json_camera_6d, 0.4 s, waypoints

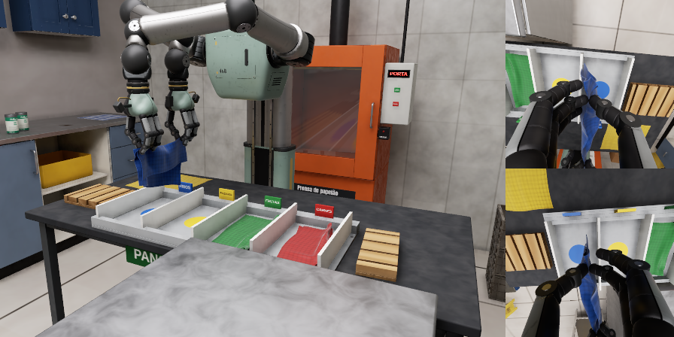R -231 -102 1266, 0 97 25, 90 11 -42, 0, tips 0 -11 144, 23 18 147, 0 6 144, -23 32 153. L -310 -63 1107, 0 97 25, -90 -11 42, 0, tips 0 8 144, 23 -20 148, 0 -10 144, -23 -18 147. Base. Camera 460, 1 -97 -25
{"right": {"position": [-0.231, -0.102, 1.266], "rotation": [0.435, -0.223, 0.872, 0.900, 0.110, -0.421], "gripper": 0.000, "thumb": [0.000, -0.011, 0.144], "index": [0.023, 0.018, 0.147], "middle": [0.000, 0.006, 0.144], "ring": [-0.023, 0.032, 0.153]}, "left": {"position": [-0.310, -0.063, 1.107], "rotation": [-0.438, 0.219, -0.872, -0.899, -0.112, 0.423], "gripper": 0.000, "thumb": [0.000, 0.008, 0.144], "index": [0.023, -0.020, 0.148], "middle": [0.000, -0.010, 0.144], "ring": [-0.023, -0.018, 0.147]}, "base": [0.000, 0.000, 0.000]}

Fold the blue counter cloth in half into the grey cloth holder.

{"right": {"position": [-0.228, -0.102, 1.265], "rotation": [0.435, -0.223, 0.872, 0.900, 0.114, -0.420], "gripper": 0.000, "thumb": [0.000, 0.003, 0.137], "index": [0.023, 0.018, 0.147], "middle": [0.000, -0.011, 0.135], "ring": [-0.023, 0.026, 0.151]}, "left": {"position": [-0.307, -0.063, 1.106], "rotation": [-0.438, 0.219, -0.872, -0.899, -0.115, 0.422], "gripper": 0.000, "thumb": [0.000, -0.006, 0.137], "index": [0.023, -0.019, 0.147], "middle": [0.000, 0.008, 0.136], "ring": [-0.023, -0.019, 0.147]}, "base": [-0.001, 0.001, 0.001]}
